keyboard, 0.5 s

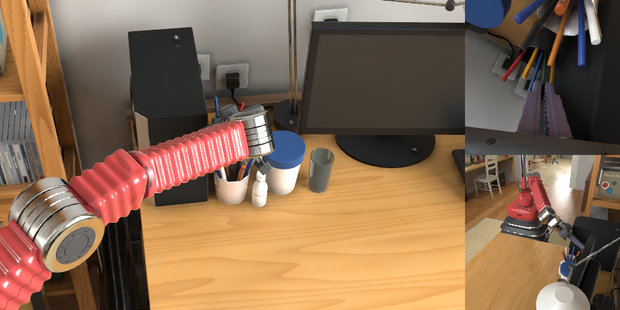R 0 1090 1091, -21 63 75, -89 20 -41, 6. Camera 2023, 2 74 67, 100 -2 0

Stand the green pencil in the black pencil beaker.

> a1 f16 w3 k1 l1 x6
